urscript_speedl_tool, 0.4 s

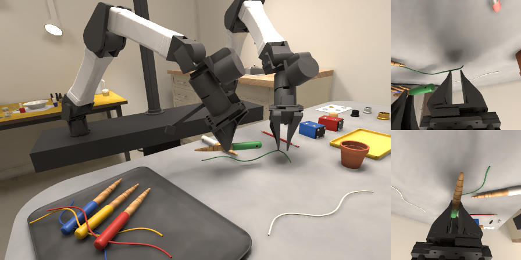R 62 245 532, 50 86 6, -13 1 99, 15. L 224 267 557, -15 81 -57, 97 0 -26, 20. Camera 312, -2 34 94, 100 6 0

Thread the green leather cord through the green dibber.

speedl(in_tool([-0.021, 0.005, 0.028, -0.35, 0.00, -0.59]), a=5) # right
rq_move(221) # right
speedl(in_tool([0.000, 0.000, 0.000, 0.00, 0.00, 0.00]), a=5) # left
rq_move(187) # left
